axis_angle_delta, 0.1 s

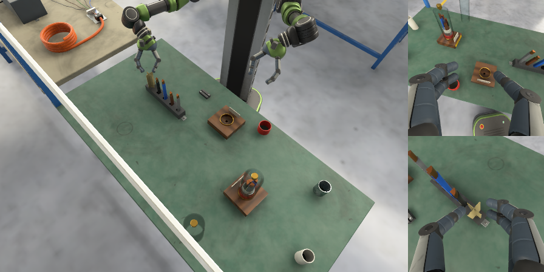R 551 -295 145, 61 26 -75, 39 -92 0, 37, tips 0 -27 145, 12 27 146, -12 26 146. L 501 219 283, 75 -15 -64, -19 -98 0, 64, tips 0 41 145, 12 -40 146, -12 -40 146. Base. Camera 1268 291 1039, -47 -19 -86, -40 91 3

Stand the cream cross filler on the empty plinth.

right position: 0.4 0.3 -2.1; gripper: 3.6; thumb: 0.0 0.0 0.0; index: 0.0 0.0 0.0; middle: 0.0 0.0 0.0
left position: 0.0 0.0 0.0; gripper: 6.4; thumb: 0.0 0.0 0.0; index: 0.0 0.0 0.0; middle: 0.0 0.0 0.0
base: 0.0 0.0 0.0
